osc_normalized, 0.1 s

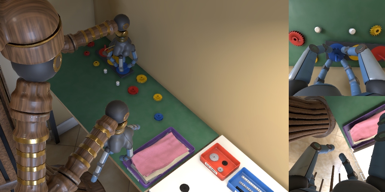R 299 -213 974, -1 5 -100, 54 -84 -5, 28, tips 0 -24 179, 146 0 157, 0 24 179, -146 0 158. L 564 390 830, 0 0 -100, -88 47 0, 48, tips 0 33 179, 34 0 179, 0 -35 179, -34 0 179. Base. Camera 21 -1018 2297, 29 59 -75, 91 -41 3

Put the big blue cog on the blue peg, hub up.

[0.000, 0.000, 0.000, 0.000, 0.000, 0.000, 0.71, 0.000, 0.000, 0.000, 0.000, 0.000, 0.000, 0.000, 0.000, 0.000, 0.000, 0.000, 0.000, 0.000, 0.000, -0.018, 0.000, 0.000, 0.000, 0.66, 0.000, 0.000, 0.000, 0.000, 0.000, 0.000, 0.000, 0.000, 0.000, 0.000, 0.000, 0.000, 0.000, 0.000, 0.000]
